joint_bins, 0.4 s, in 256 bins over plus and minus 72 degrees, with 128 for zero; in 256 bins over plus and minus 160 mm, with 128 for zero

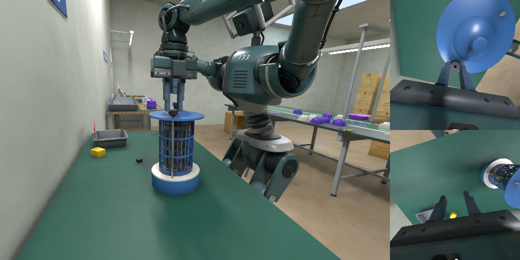R joints 111 32 -89 116 -69 93 -96, 355 -83 291, 0 0 -100, 0 100 0, 42. L joints 130 44 -124 108 115 -79 146, 429 211 261, 0 1 -100, -100 -5 0, 23. Torso joints 404. Base. Camera 554 698 320, -35 -91 -24, -94 35 4

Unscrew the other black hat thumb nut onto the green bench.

130 104 126 107 130 125 143 102 133 139 130 132 128 119 112 0 127 128 128 128
